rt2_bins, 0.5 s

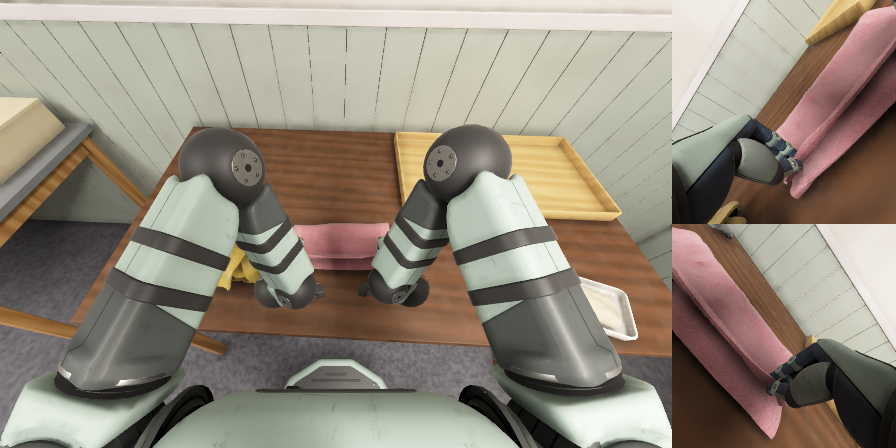R 441 -121 31, 32 0 -95, 95 6 32, 1, tips 12 30 105, 18 44 106, 3 43 106, -11 39 102. L 436 97 33, 30 -1 -95, -95 7 -30, 0, tips 13 -29 104, 18 -42 105, 4 -41 107, -10 -38 102. Base. Head 0 55. Camera 126 0 623, 57 0 -82, 0 -100 0

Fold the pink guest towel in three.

0 131 128 128 128 128 128 255 128 128 128 128 128 128 128 128 128 128 128 128 132 128 128 128 128 128 255 128 128 128 128 128 128 128 128 128 128 128 128 128 128 128 128 128
